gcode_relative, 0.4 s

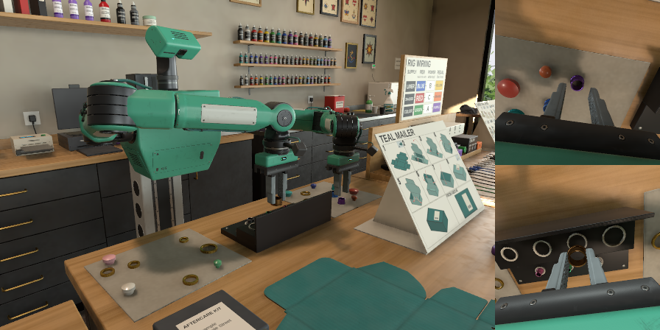R 589 26 964, -1 0 -100, 2 -100 0, 27. L 568 340 908, 0 0 -100, 2 -100 0, 35. Base. Camera 1181 -541 1250, -76 61 -24, 63 78 -2

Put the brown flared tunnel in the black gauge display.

T1 G91 G1 X1.3 Y-0.1 Z-26.8 A0.0 B0.0 C0.0 S16.8
T2 G91 G1 X-0.3 Y0.3 Z-21.5
